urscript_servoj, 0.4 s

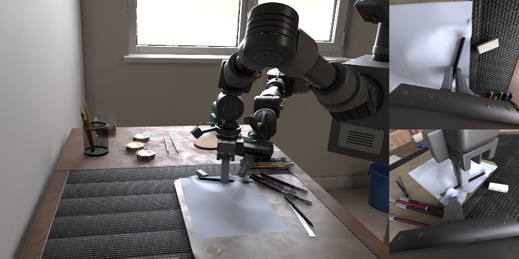R joints 84 -23 -103 86 -18 -14 -88, 307 385 27, -10 87 -49, 99 11 0, 0. L joints -23 121 10 137 -59 8 -5, 330 446 26, 0 0 -100, 46 -89 0, 9. Torso joints 519. Camera -126 1285 469, 53 -79 -31, -82 -57 4
servoj([1.4640, -0.4067, -1.7945, 1.4994, -0.3174, -0.2398, -1.5314]) # right
rq_move(255) # right
servoj([-0.3986, 2.1100, 0.1682, 2.3851, -1.0242, 0.1425, -0.0815]) # left
rq_move(235) # left
set_torso([0.519])

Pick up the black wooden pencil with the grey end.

servoj([1.4643, -0.4100, -1.7975, 1.4927, -0.3247, -0.2365, -1.5293]) # right
rq_move(254) # right
servoj([-0.4012, 2.1101, 0.1685, 2.3807, -1.0233, 0.1429, -0.0848]) # left
rq_move(247) # left
